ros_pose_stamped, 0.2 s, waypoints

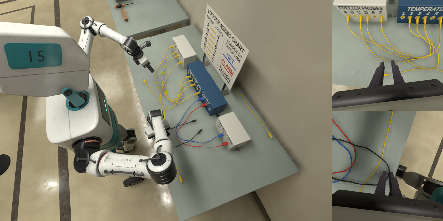R 333 -160 17, -11 -16 -98, -98 -17 14, 11. L 448 300 143, 33 8 -94, 21 -98 -1, 24. Base. Camera 334 -481 973, 11 46 -88, 94 -34 -7
right_pose: {position: {x: 0.3329, y: -0.1599, z: 0.0172}, orientation: {x: 0.763, y: -0.639, z: 0.007, w: 0.096}}
right_gripper: {position: 0.0112}
left_pose: {position: {x: 0.4479, y: 0.3000, z: 0.1426}, orientation: {x: -0.980, y: -0.101, z: -0.172, w: 0.021}}
left_gripper: {position: 0.0237}
base: {forward: 0.0000, left: 0.0000, turn_left: 0.000}

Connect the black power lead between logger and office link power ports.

right_pose: {position: {x: 0.3333, y: -0.1600, z: 0.0179}, orientation: {x: 0.763, y: -0.639, z: 0.007, w: 0.096}}
right_gripper: {position: 0.0245}
left_pose: {position: {x: 0.4480, y: 0.3001, z: 0.1424}, orientation: {x: -0.980, y: -0.101, z: -0.172, w: 0.021}}
base: {forward: 0.0002, left: 0.0000, turn_left: 0.000}
